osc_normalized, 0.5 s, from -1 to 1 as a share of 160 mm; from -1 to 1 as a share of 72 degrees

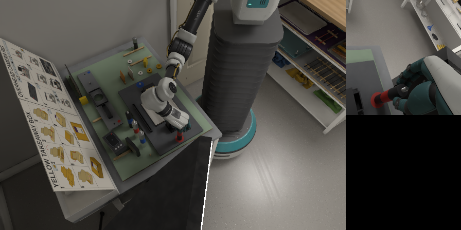R 505 -307 949, 0 0 -100, 21 98 0, 21, tips 15 28 125, 24 64 126, 6 63 126, -10 40 66, -21 39 59. Base. Camera 1063 -298 1948, -52 -4 -85, -6 100 -1

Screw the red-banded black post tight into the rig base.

[-0.005, -0.001, -0.001, 0.000, -0.006, -0.004, 0.94, 0.008, 0.065, -0.023, -0.005, -0.046, -0.011, 0.000, -0.040, -0.019, 0.003, 0.000, -0.032, 0.003, 0.009, -0.028, 0.000, 0.000, 0.000]
